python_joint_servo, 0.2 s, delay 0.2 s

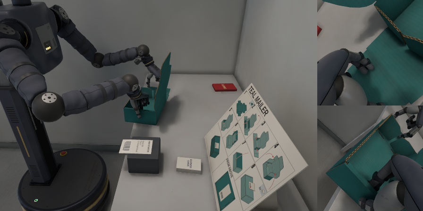R joints 54 39 -70 93 79 -57 -48, 529 -100 797, 17 -6 -98, 3 100 -6, 4, tips 16 25 123, 20 45 124, 6 43 123, -10 43 56, -22 42 51. L joints 26 22 -17 90 31 -80 -5, 579 225 777, -13 5 -99, -92 36 14, 65, tips 15 -7 124, 24 -87 125, 6 -87 125, -10 -40 66, -21 -39 60. Torso joints 670. Base. Camera 663 -1011 1380, -4 86 -51, 100 4 -1
right.servo_j([0.948, 0.673, -1.218, 1.618, 1.381, -0.988, -0.831])
right.gripper.move(0.004)
right.move_thumb(0.016, 0.025, 0.123)
right.move_index(0.020, 0.045, 0.124)
right.move_middle(0.006, 0.043, 0.123)
right.move_ring(-0.010, 0.043, 0.056)
right.move_little(-0.022, 0.042, 0.051)
left.servo_j([0.457, 0.379, -0.293, 1.565, 0.534, -1.395, -0.083])
left.gripper.move(0.065)
left.move_thumb(0.015, -0.007, 0.124)
left.move_index(0.024, -0.087, 0.125)
left.move_middle(0.006, -0.087, 0.125)
left.move_ring(-0.010, -0.040, 0.066)
left.move_little(-0.021, -0.039, 0.060)
torso.move(0.670)
base.move(0.000, 0.000, 0.000)

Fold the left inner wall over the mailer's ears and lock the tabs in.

right.servo_j([0.948, 0.670, -1.218, 1.611, 1.383, -0.987, -0.836])
right.gripper.move(0.000)
right.move_thumb(0.014, 0.046, 0.116)
right.move_index(0.019, 0.035, 0.119)
right.move_middle(0.005, 0.035, 0.117)
right.move_ring(-0.011, 0.043, 0.056)
right.move_little(-0.021, 0.041, 0.051)
left.servo_j([0.361, 0.385, -0.276, 1.669, 0.470, -1.399, 0.020])
left.move_thumb(0.016, -0.007, 0.124)
